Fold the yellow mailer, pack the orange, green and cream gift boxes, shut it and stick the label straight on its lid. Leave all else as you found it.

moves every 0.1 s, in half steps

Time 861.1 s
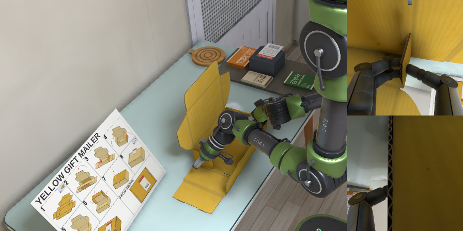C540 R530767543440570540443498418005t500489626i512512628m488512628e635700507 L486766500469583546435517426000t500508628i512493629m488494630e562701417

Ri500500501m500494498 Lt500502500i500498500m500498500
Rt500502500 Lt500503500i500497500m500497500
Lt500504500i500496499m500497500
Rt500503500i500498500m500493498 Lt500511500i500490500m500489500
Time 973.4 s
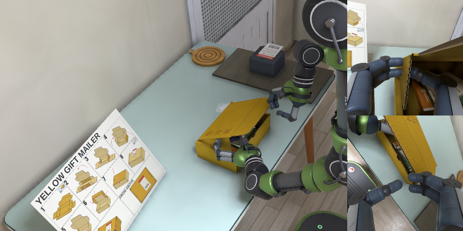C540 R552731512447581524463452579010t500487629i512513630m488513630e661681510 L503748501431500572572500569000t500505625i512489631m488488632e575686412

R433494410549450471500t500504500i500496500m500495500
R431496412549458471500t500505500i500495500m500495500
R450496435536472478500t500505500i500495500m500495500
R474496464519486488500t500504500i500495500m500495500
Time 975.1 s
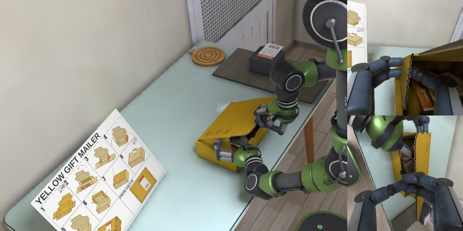C540 R539733498453581536436441549000t500495627i512503629m488503629e635687513 L503748501431499572572500569000t500505625i512489631m488488632e575686412

Rm500502501 Lt500494496i500508496m500507497
Lt500500499i500501500m500501500
Lt500502500i500499500m500499500
Lt500503500i500497500m500497500
Rm500502501 Lt500503500i500496500m500496499
Lt500509501i500492499m500492498
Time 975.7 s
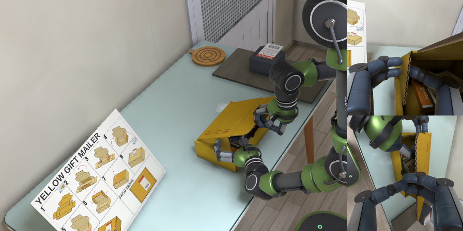C540 R539733498453581536436441549000t500495627i512504629m488504630e635687513 L503748501431500573573499569006t500509625i512486631m488485632e575686412

Lt500511503
Ri500501501 Lt500510503m500495499
Lt500506503i500498500m500499500
Lt500503502
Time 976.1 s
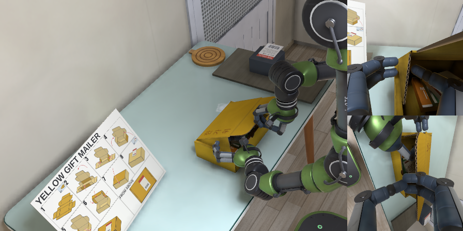C540 R539733498453581536436441549000t500495627i512504630m488504630e635687513 L503748501431500573573499569023t500519629i512480630m488480631e575686412

Rt500500501 L509500491493500493500t500502501m500499500
Ri500500501 L523498472482498480500m500499500
Rm500500501 L536496452471494467500t500502500i500499500
L541494444466492459500
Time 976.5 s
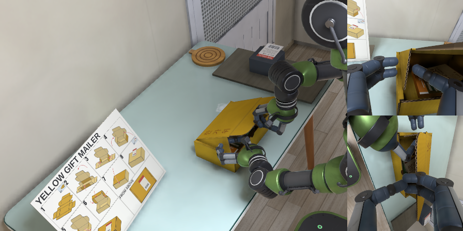C540 R538733498453581536436441549000t500495628i512504630m488504630e635687513 L507748496431517571571498570025t500521629i512480630m488479631e583684407

Rt500501500 L536494440464488457500
Ri500499500m500499500 L527494441462484459500
L507492443462482461500
Rm500499499 L487488445463484465500
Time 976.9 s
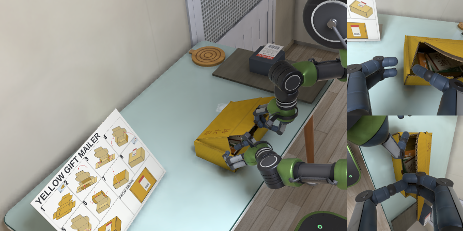C540 R539733498454581536436441549000t500496628i512504631m488504631e635687513 L511748486434548558565498576026t500522629i512479630m488479631e596678398

L469484445465486467500
L458484444465488469500
L450466461475488474500
L443430487489490485500
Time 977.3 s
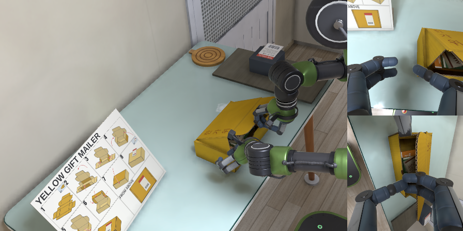C540 R539733498453581536436441549000t500496628i512504631m488504630e635687513 L504744477440567543559501581026t500522629i512479630m488479631e600678403

L438406526501492494500m500501500
L435406560508498499500
L438436590508506495500t500499500i500501500
L445474614505512487500t500496499i500503499m500503499
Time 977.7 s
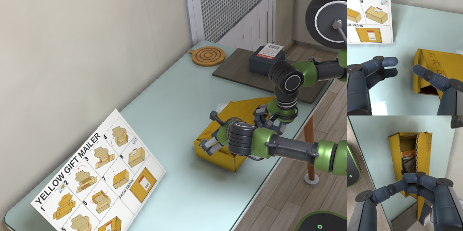C540 R539733498454581536436441549000t500496628i512504631m488504630e635687513 L493730488442568545559497581025t500522629i512479630m488480631e592681406

L450506629500514480500t500499500i500501500m500501500
L455524637496514474500t500496498i500503499m500503498
L463534636491512471500t500499500i500500501m500501500
L473544635487512467500t500498499i500502499m500502499
